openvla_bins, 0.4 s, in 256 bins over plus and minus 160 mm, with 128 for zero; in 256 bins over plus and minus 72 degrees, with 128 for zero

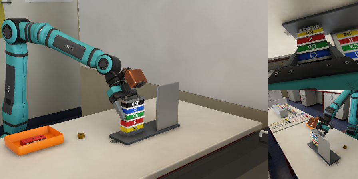R -8 94 1344, 43 86 -27, 74 -17 65, 88. Camera 521, 0 -97 -25

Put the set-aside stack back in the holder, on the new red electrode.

129 129 128 128 128 128 254
